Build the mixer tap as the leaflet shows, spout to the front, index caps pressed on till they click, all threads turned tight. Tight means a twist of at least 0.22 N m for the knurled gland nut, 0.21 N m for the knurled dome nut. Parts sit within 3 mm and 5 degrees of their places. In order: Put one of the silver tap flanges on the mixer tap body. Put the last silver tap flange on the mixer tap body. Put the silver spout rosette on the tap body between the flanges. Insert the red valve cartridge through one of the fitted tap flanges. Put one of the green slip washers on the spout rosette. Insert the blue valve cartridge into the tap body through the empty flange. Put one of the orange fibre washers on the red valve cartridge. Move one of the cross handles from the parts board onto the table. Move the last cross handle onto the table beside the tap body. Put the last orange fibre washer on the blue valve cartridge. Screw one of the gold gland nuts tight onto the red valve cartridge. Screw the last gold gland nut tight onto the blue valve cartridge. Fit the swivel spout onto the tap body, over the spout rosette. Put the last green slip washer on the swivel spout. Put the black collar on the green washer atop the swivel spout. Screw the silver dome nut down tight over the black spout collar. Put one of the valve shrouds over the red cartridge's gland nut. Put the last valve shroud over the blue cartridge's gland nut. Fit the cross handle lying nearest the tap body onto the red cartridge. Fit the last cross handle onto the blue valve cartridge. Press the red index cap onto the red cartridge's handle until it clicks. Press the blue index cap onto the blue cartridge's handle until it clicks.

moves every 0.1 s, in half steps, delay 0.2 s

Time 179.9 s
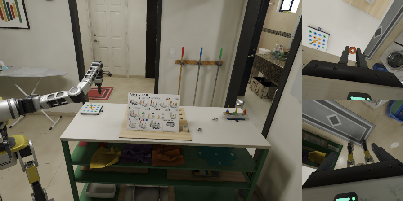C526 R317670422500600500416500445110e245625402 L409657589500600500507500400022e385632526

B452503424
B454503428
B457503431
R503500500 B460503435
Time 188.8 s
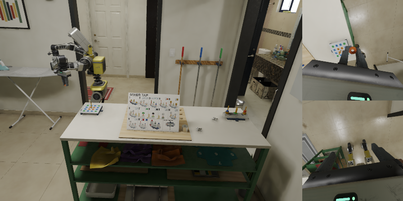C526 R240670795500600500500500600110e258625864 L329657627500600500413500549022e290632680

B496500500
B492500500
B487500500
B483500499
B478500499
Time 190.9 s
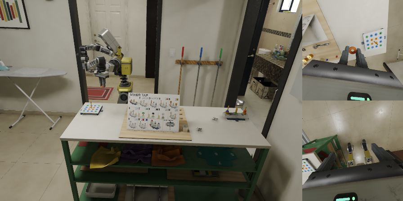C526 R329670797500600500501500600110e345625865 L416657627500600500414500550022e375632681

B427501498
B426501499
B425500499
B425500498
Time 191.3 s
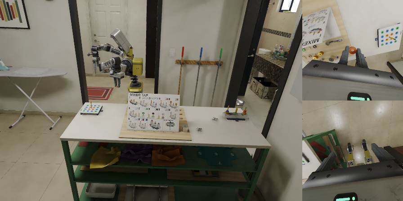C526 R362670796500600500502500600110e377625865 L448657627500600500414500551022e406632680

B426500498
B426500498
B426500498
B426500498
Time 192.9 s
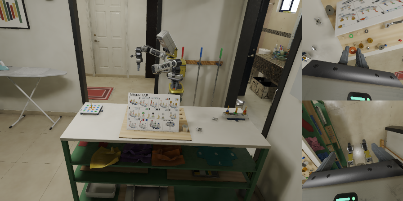C526 R476670796500600500504500600110e497625864 L559657625500600500415500552022e522632679

B458500499
B462500499
B466500499
B470500499
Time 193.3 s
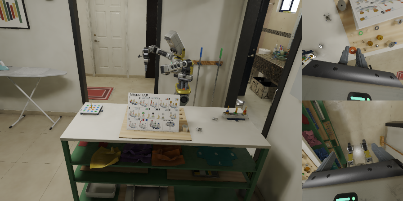C526 R497670795500600500504500600110e516625864 L579657624500600500415500553022e541632678

B475500499
B479500499
B484500500
B488500500
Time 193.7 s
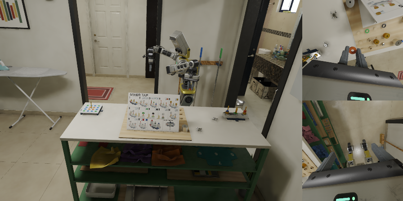C526 R507670795500600500504500600110e528625864 L589657624500600500415500553022e552632678

B492500500
hold
B494500504
B486500512
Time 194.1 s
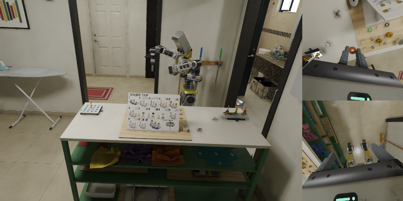C526 R510670795500600500504500600110e532625863 L592657623500600500415500553022e556632678

B474500521
L509500498 B462499530
B452499538
R503498498 B445498544
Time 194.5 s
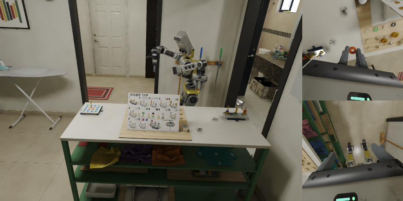C526 R520670789500600500499500600110e538625858 L612657622500600500412500548022e573632675

L503500500 B440497548
L503500500 B437497552
B435497553
B435497553
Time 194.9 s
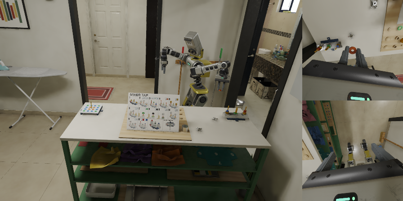C526 R552670775500600500482500598110e555625847 L670657626500600500405500533022e616632671

B438497551
B443497547
B449498541
B457498535
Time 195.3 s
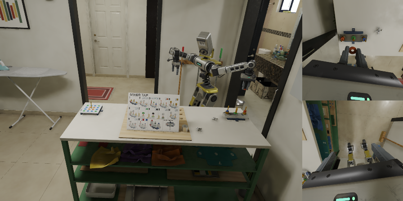C526 R579670768500600500469500595110e574625839 L716657636500600500402500520022e663632674

L497500500 B466499527
R496502501 B477500519
R496502501 L494500499 B489500510
R496502501 L493500498
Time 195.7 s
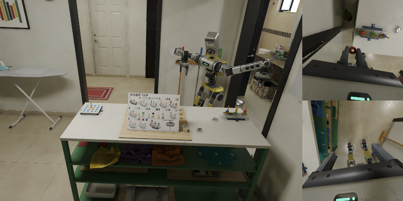C526 R597670765500600500461500592110e586625836 L745657646500600500401500511022e688632679

hold
hold
hold
hold
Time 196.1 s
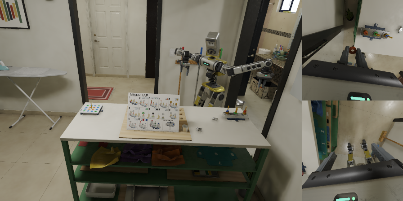C526 R597670765500600500460500592110e586625836 L745657646500600500401500511022e689632680

hold
L497502500
L484510499500504500500e481494504
L465520496500510500500e458488511
L441532494500518500500e435480520
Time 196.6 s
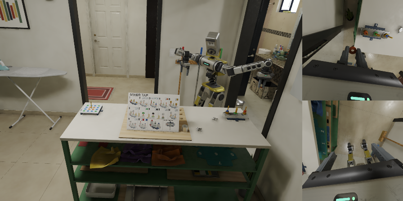C526 R597670765500600500460500592110e586625836 L745657646500600500401500511022e687632680

L425544493500524500500e421472531
L412552492500526500500e418472537
L406556490502528499500e422494535
L403556489502530499500e428516530
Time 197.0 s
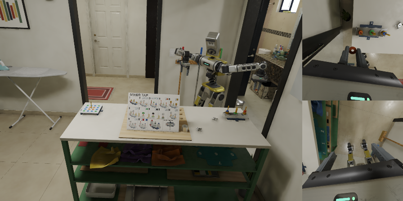C526 R597670765500600500460500592110e586625836 L731665645500600500403500525022e672626686

L403558489500530500500e432524532
L403558489498528501500
L403556489500528500500
L404558491500528500500
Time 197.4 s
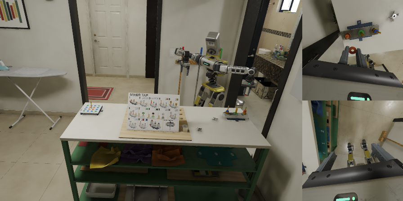C526 R597670765500600500460500592110e586625836 L707680643500600500412500548022e656631693

L407558491500528500500
L417556491500526500500
L430554492501522502500
L451544494500514503500e484532512
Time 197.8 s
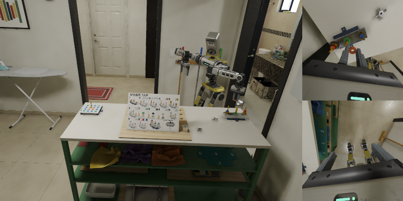C526 R597670765500600500460500592110e586625836 L687692641501600500424501566022e646638700

L470532497498508501500e489526508
L487516499500504500500e493510508
hold
hold
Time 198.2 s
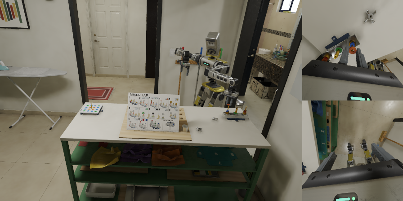C526 R597670765500600500460500592110e586625836 L680700640500600500430500571022e644643703

L502500499
hold
hold
hold
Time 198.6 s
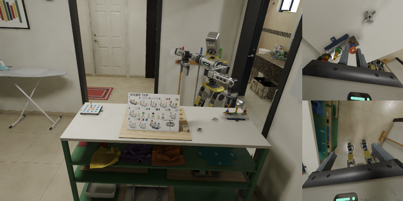C526 R597670765500600500460500592110e586625836 L680700640500600500430500571022e644643702

L512506509
L520512517
L515516514
L505516504
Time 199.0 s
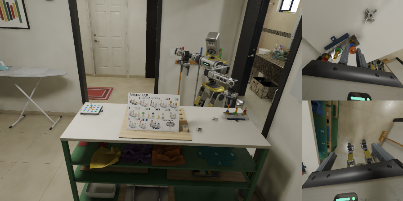C526 R597670765500600500460500592110e586625836 L683702642500600500430500571022e644644703

L500510500
L500504500
hold
hold
